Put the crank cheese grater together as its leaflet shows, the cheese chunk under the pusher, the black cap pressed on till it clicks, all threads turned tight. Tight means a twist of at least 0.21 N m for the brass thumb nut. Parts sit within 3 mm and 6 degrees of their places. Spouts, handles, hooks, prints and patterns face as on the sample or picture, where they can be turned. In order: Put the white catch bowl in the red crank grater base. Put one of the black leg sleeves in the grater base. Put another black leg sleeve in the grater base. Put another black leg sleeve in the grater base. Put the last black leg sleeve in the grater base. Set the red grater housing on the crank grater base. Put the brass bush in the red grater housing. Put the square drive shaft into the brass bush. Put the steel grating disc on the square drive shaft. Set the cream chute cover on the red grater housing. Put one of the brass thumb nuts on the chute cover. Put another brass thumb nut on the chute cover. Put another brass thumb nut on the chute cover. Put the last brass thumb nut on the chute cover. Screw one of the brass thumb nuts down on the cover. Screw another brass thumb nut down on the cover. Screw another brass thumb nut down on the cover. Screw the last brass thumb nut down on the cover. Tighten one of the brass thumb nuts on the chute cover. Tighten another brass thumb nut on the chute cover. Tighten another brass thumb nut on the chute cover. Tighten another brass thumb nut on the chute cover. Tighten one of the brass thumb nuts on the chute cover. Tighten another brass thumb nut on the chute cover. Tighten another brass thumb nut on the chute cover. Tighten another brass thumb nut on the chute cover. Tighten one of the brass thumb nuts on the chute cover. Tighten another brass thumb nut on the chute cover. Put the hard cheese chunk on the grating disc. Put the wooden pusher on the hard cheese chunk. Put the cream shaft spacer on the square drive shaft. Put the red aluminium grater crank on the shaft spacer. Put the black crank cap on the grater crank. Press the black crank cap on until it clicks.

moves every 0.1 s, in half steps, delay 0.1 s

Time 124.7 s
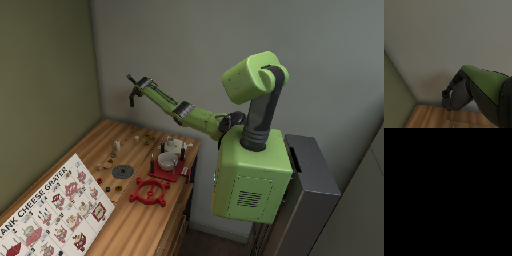C534 R431678593440577523536500593006t515532624i515561625m507545563r490542556e504649506

R500462500e500462500
R499460499e500462500
R500462497e500462500
R500460497e500460500
R501458499e500458500
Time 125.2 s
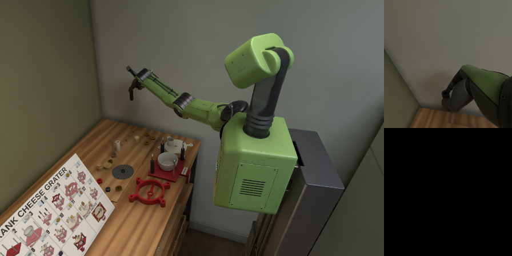C534 R431669593440577523536500593006t515532624i515561625m507545563r490542556e504641506

R500456500t503510497r500501500e500456500
R500458500e500458500
R500458500e500460500
R500464500e500462500
R501472499e501464499
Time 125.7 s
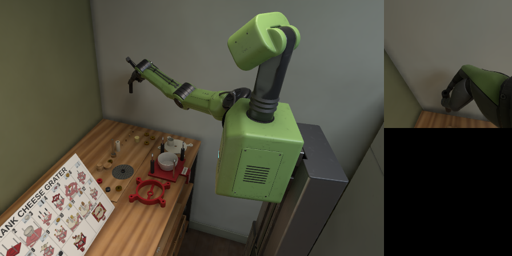C534 R431657593440577523536500593006t516532624i515561625m507545563r490543556e504627506

R501482499e501474499
hold
hold
hold
hold
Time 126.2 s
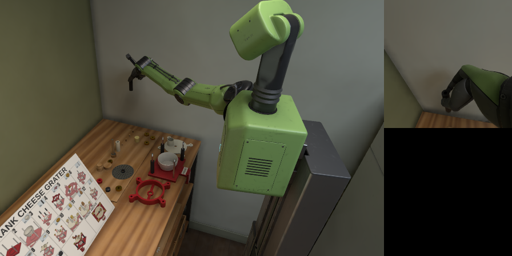C534 R431655593440577523536500593006t516532624i515561625m507545563r490543556e504624506

hold
R495498493503498500500
R491502486504496498500t500510497
R488508481504494498500
R485510475506492497500
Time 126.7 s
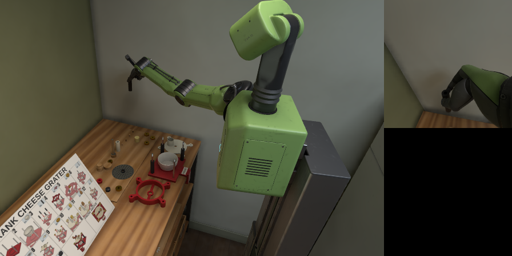C534 R430655591440577523534498594006t516532624i515561625m507545563r490543556e505626505

R480516460508488497500
R477522444511482497500
R475532426513478495500
R476538413511476494500
R480542406510476495500
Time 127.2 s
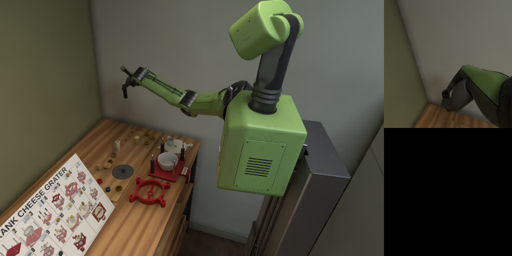C534 R424662574440577521517487598006t515532624i515561625m507545563r490543556e513639502

R487542404507476495500
R495544401506476497500
R499542400503478497500
R506540401501478499500
R511540399501478499500
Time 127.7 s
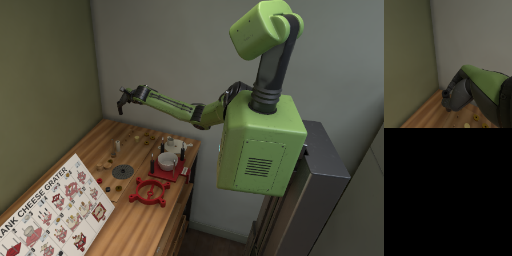C534 R424673548439578512496482598006t515532624i515561625m507545563r490543556e526651498

R518538400499480499500
R523536400497480497500
R529532399497480497500
R532530399496480499500
R536526401494482500500
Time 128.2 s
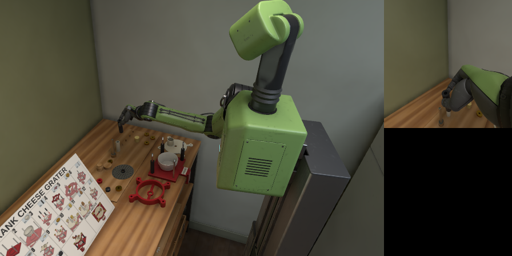C534 R431682522439579499478484596006t515532624i515561625m507545563r490543556e540659494

R540524402493482499500
R545520403493482499500
R549516404493482499500
R553510405493484499500
R556506408490484499500
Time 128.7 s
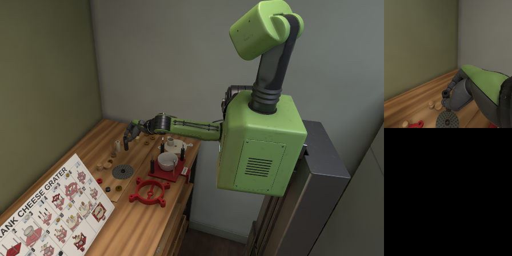C534 R444686496441579484463490592006t515532624i515561625m507545563r490543556e555662490

R558502409490486499500
R559498414490486499500
R556494424490488499500
R549492434492490500500
R539494449492492500500
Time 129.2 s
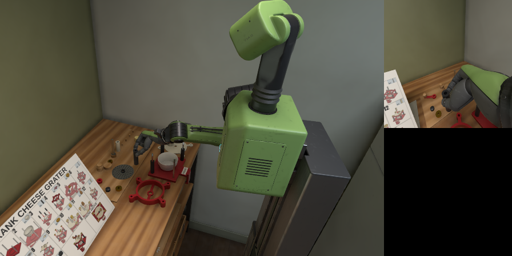C534 R458684475443577471452498588006t515532624i515561625m507545563r490543556e568662486

R528496466494494500500
R516498482497496500500
hold
hold
hold
hold
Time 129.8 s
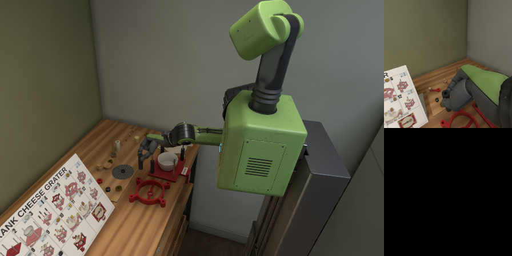C534 R462683470444576467450500586006t515532624i515561625m507545563r490543556e572661485

hold
B500500496
B500500484
B500500467
B500500451
B500500439
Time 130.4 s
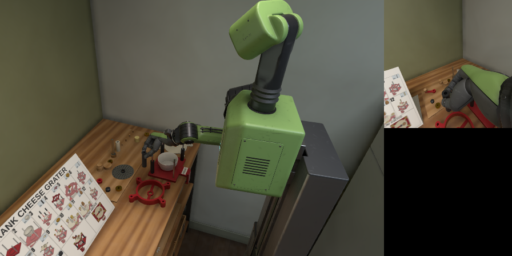C534 R469683478442576472457500590006t515532624i515561625m507545563r490543556e580661484

R503500502 B500500433
B500500432
B500500435
B500500443
B500500457
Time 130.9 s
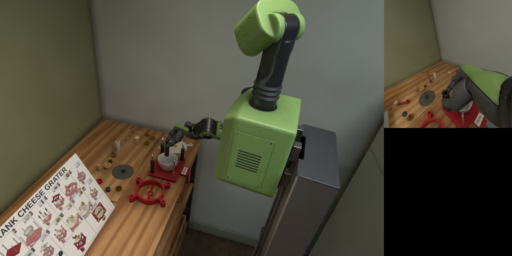C534 R492684498437576487480500598006t515532624i515561625m507545563r490543556e601661477

R498498499 B500500473
R496498499
R494500498
hold
hold
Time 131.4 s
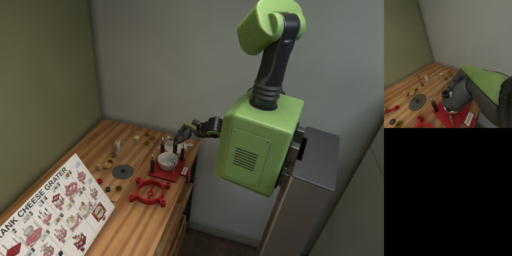C534 R497683501436576490485500599006t515532624i515561625m507545563r490543556e605661474

hold
hold
R501502496502496501500
R503508493503492499500
R504522495503492499500
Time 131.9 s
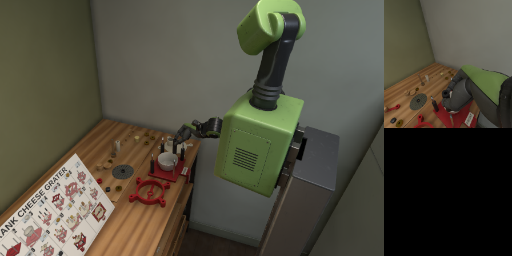C534 R497684500437577489482499598006t515532624i515561625m507545563r490543556e606661474

R503532497500492500500
R501534498500494500500
R500528500500496500500
hold
R500504500
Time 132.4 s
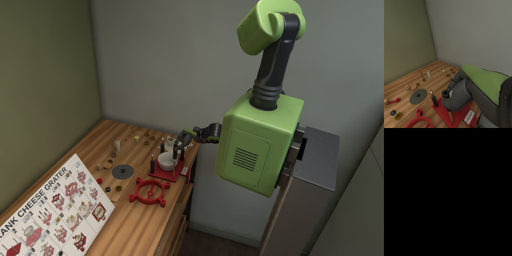C534 R497691500437577487477499597006t515532624i515561625m507545563r490543556e607661471

hold
Rt502510498i502488496
hold
hold
R498504499
